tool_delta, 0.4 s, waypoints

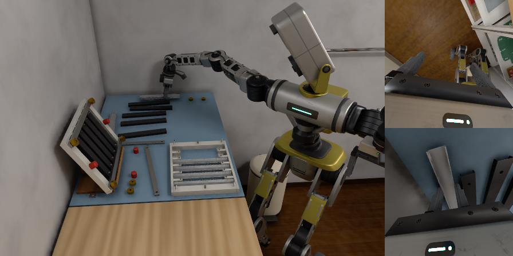R -153 790 1606, -20 98 -1, 8 0 -100, 29. L 500 596 664, 0 100 0, -71 0 71, 110. Base. Camera 818, 0 53 85, 100 0 0

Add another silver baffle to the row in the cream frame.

R494551440493500468471 L501500499 B500500500
